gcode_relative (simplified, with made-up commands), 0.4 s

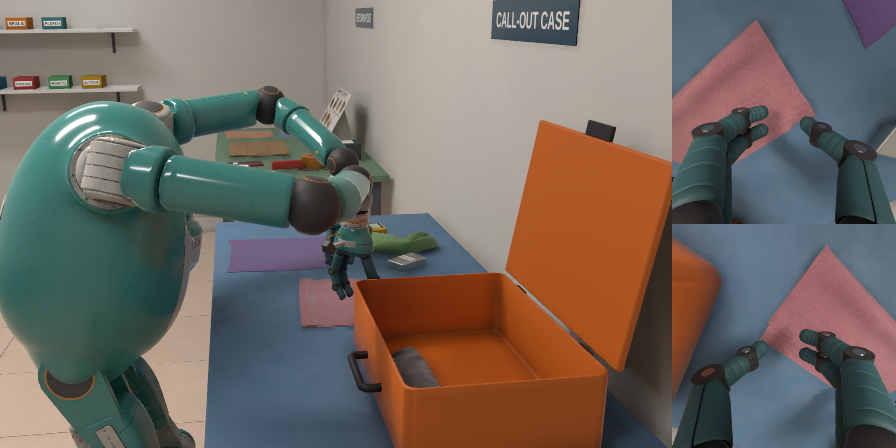R 468 -43 862, 0 -1 -100, -61 79 -1, 34, tips 0 -26 145, 12 25 147, -12 25 147. L 476 170 861, 0 0 -100, 68 74 0, 35, tips 0 27 145, 12 -25 146, -12 -25 146. Base. Camera 238 -1470 1419, 13 95 -27, 99 -14 -1

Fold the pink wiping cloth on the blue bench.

T1 G91 G1 X5.9 Y0.5 Z-7.9 A-0.1 B0.1 C-14.8 S34.0
T2 G91 G1 X6.0 Y-1.1 Z-9.1 A0.0 B0.0 C14.9 S34.8
